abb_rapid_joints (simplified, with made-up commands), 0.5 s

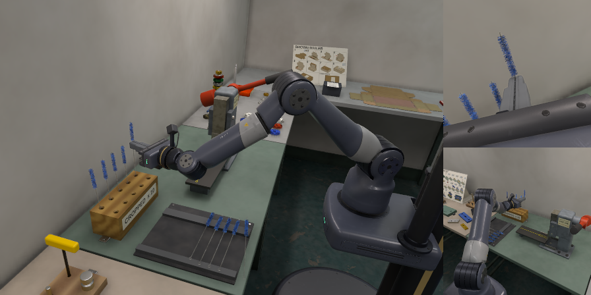R joints -24 62 62 -121 50 134, 793 162 189, 95 -30 -4, -30 -95 1, 1. Torso joints 462. Base. Camera 330 963 660, 20 -87 -46, -96 -26 6
MoveAbsJ [-23.6,61.6,62.5,-120.7,49.9,134.3], v10, fine, tool0;
g_MoveTo 0.7;
Set_torso [461.8];
Set_base [0.0,0.0,0.0];

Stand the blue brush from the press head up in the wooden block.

MoveAbsJ [-23.8,68.2,61.1,-123.6,53.1,139.6], v150, fine, tool0;
g_MoveTo 0.0;
Set_base [0.0,0.1,0.0];
